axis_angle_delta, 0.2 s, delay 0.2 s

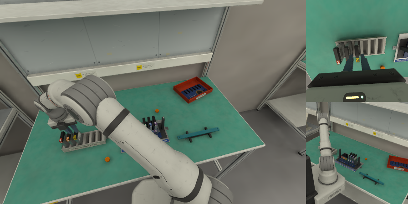R 424 545 128, 1 -5 -100, 19 -98 5, 22. Base. Camera 3 146 775, 68 -4 -73, -5 -100 0

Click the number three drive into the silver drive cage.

position: 0.1 -0.2 -2.2; rotation: -0.06 -1.00 0.00 0.5
base: 0.0 0.0 0.0
